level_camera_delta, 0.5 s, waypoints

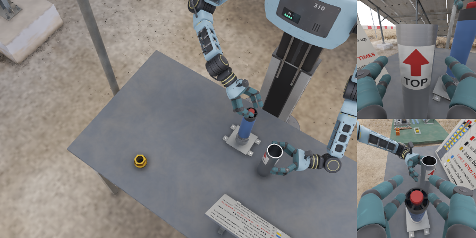R 251 1173 634, 63 50 -60, -69 0 -73, 42, tips 19 -30 132, 19 28 132, -19 29 132, -19 -28 132. L 347 1315 487, -99 0 11, 11 0 99, 95, tips 19 55 131, 19 -56 131, -19 -56 131, -19 56 131. Base. Camera 1477, -3 89 45, 100 3 0

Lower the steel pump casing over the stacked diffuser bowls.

R452489542500492500554t500474499i500527499m500526499r500473499 L487501501500500500463t500480500i500520500m500520500r500480500 B500500500
